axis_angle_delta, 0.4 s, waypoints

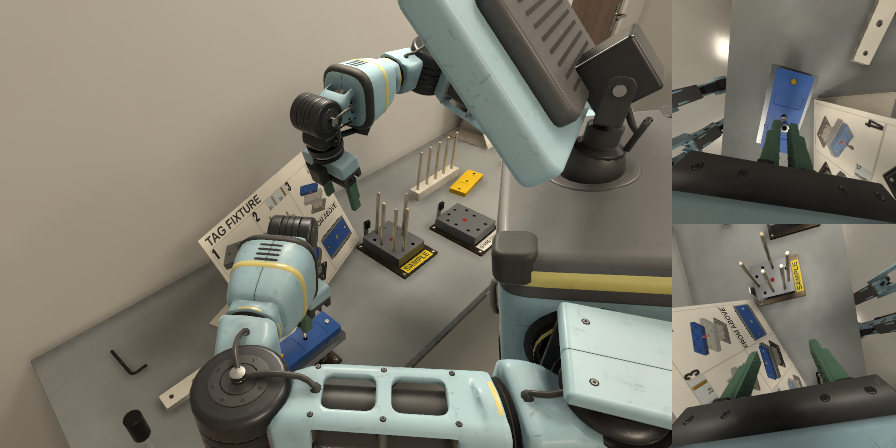R 423 -195 275, -13 -25 -96, -89 46 0, 68. L 424 43 142, -1 0 -100, 90 -44 0, 11. Base. Camera 174 525 787, 27 -74 -61, -95 -33 -3

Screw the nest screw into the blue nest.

right position: 0.0 0.0 0.0; rotation: 0.28 -0.96 -0.05 0.1
left position: 0.0 0.0 -0.9; gripper: 0.0
base: 0.0 0.0 0.0
